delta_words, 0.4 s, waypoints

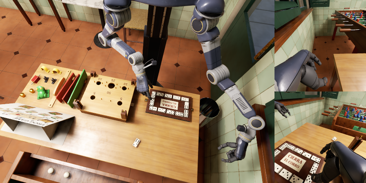R 106 873 472, 48 87 -6, -12 0 -99, 46, tips 15 5 124, 15 88 125, 7 44 74, -10 40 66, -21 39 59. L 477 896 113, -56 83 -5, -8 0 100, 26, tips 15 -18 124, 15 -76 126, 6 -43 74, -10 -41 66, -21 -39 60. Base. Camera 1789, 2 88 48, 100 -2 0

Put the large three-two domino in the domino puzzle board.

R left 59 up 44 near 38 ccw 6 tipright 4 open 1t500500500i500500500m500500499r500500500l500500500 L right 0 close 1t500500500i500500500m500500500r500500500l500500501 B500500500
